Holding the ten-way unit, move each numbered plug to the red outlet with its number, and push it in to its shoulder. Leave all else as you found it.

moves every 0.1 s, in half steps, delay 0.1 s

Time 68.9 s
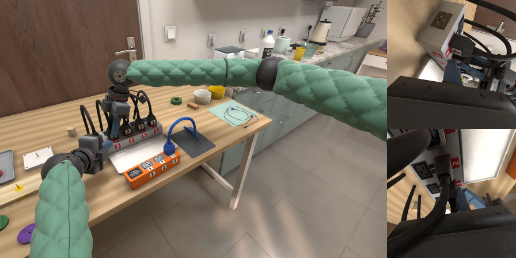C536 R430609391473594478564500423025e571554412 L431613382511537592504407537000e494579226

R501540499
hold
R501520499
R500508497
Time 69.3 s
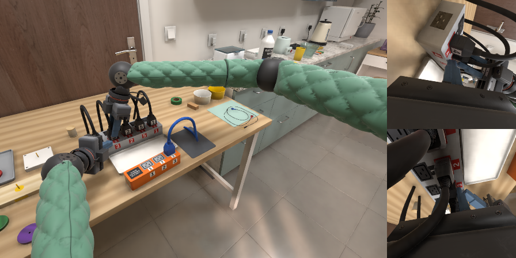C536 R430610391473594478564501423025e571555412 L431613382511537592504407537000e494579227

R502498496
R502492496
hold
hold
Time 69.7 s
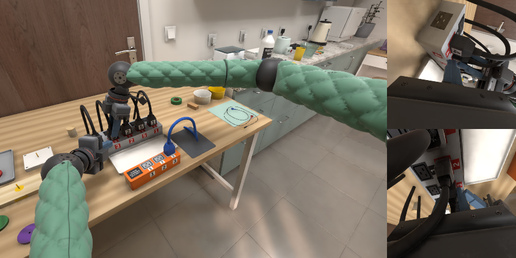C536 R430610391474594479564501423025e571555412 L431613382512537592504407536000e494579225

R503492497500500500511
Re489496497
hold
hold
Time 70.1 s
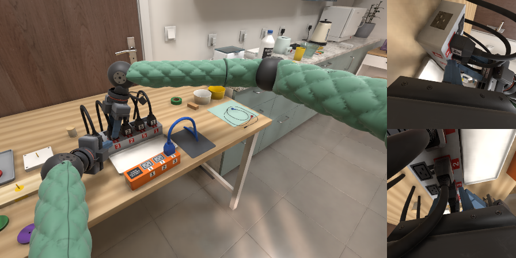C536 R430610391474594479564501423036e571553412 L431613382512537592504407536000e494579225

R501486499
R503464500
R507442504
R515426510
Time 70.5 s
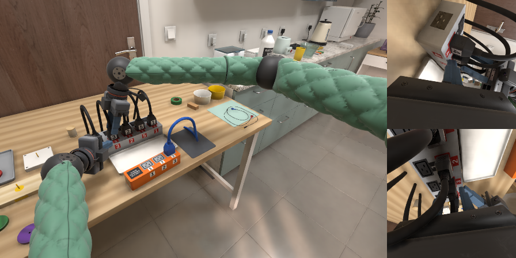C536 R430603392474594479564500423036e572552412 L431613382512537592504407537000e494579225

R534428498
R559444472
R577470473497500503500
R589492509494500506500
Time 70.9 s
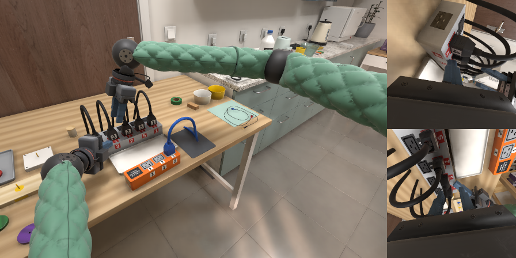C536 R441592389473594479564501423036e582547416 L431613382512537592504407537000e494579225

R591508546493500507500 L497504497
R586512561491500508500
R583514567491500508500
R583514570491500508500 L496504496
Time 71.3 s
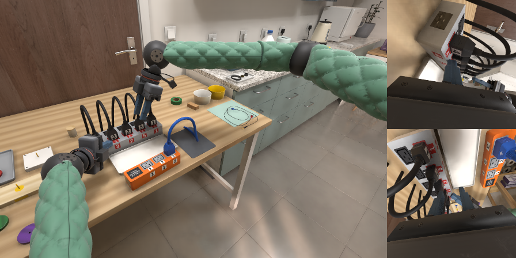C536 R460595401467591473564500423036e604540419 L431613382511537592504407537000e494579225

R579518571491500508500
R571520576494500508500
R537524576496500507540
R487532576496500504540
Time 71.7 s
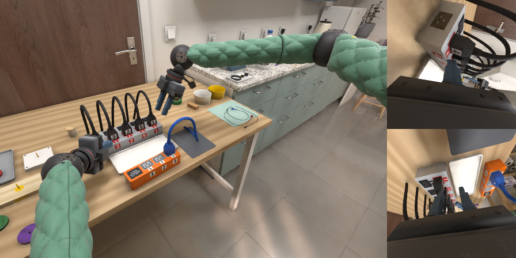C536 R473600417462587469564500423036e618533419 L431613382511537592504407537000e494579225

R454546556499500501540 L496496493
R446558519500500500540 L496484490496498501500
R458558493500500500540 L499468487491502503500
R474550481501500501534 L509452483483506505500
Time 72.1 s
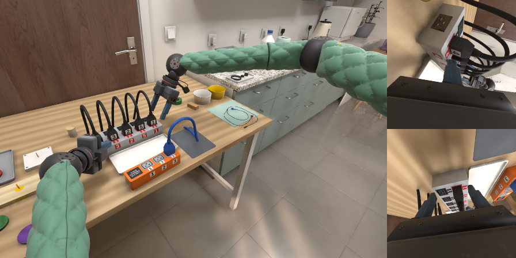C536 R462612424462586467564499423076e608540419 L429612381512540591504408539000e492577223

R483538480 L515442480477508505500
R485542478 L517432481472510505500e494414531
R483538483 L516428482469512505500e499404540
R494512494 L516418482470512506500e503406541
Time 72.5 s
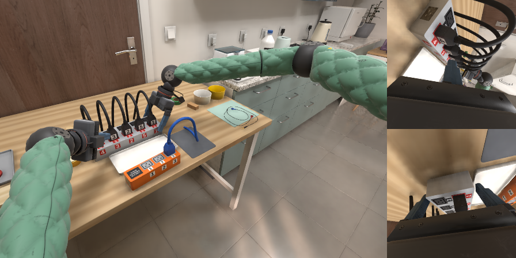C536 R459621421461586468564500423110e603544419 L432599378516557581511418556000e487559222

R502498496500500500475 L517422483476510507540e510424540
L516436485483508505540
L510458487489504503540
R501496499 L504482493494502500540
